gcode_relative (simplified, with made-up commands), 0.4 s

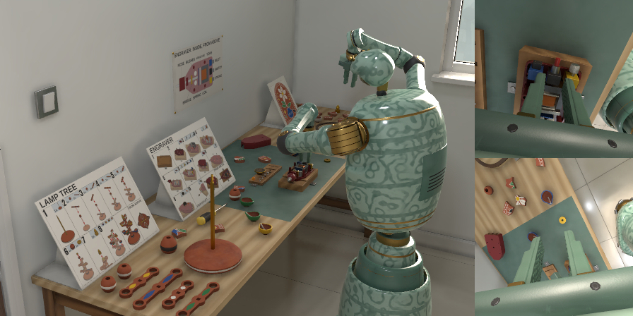R 456 -334 379, 20 -17 -97, -98 1 -20, 29. L 493 -88 80, -1 0 -100, -96 -27 1, 23. Base. Camera -973 1906 1079, 63 -68 -38, -73 -68 1

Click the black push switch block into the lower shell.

T2 G91 G1 X0.0 Y0.2 Z-0.1 A0.4 B-0.3 C0.0 S1.3
